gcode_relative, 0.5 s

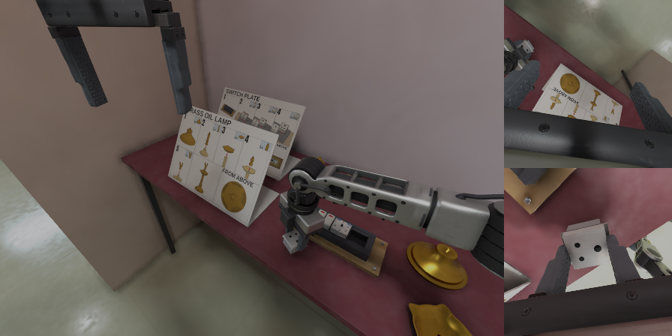R 476 -22 71, 0 0 -100, -80 -61 0, 44. L 346 208 460, 0 0 -100, 0 100 0, 110. Base. Head 12 36. Camera 125 19 542, 79 17 -59, 21 -98 0

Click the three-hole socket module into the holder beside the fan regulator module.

T1 G91 G1 X22.0 Y-64.7 Z46.0 A0.1 B-0.3 C49.0 S33.7
